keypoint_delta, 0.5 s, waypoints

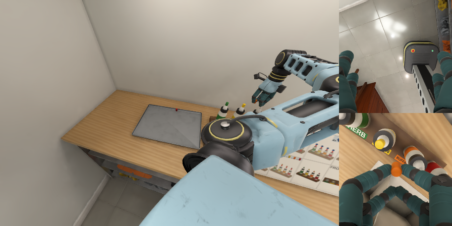R 479 382 475, -1 100 0, 90 1 43, 9, tips 19 -11 130, 19 14 130, -19 6 130, -19 -5 130. L -527 361 -126, 0 100 0, 58 0 81, 112, tips 19 66 131, 19 -66 131, -19 -66 131, -19 66 131. Base. Head -54 44. Camera 625, 0 70 72, 100 0 0

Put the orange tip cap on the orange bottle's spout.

R557521497510500504494499496t500511495i500482492m500483490r500516490 L501500500 B500500500 E501500
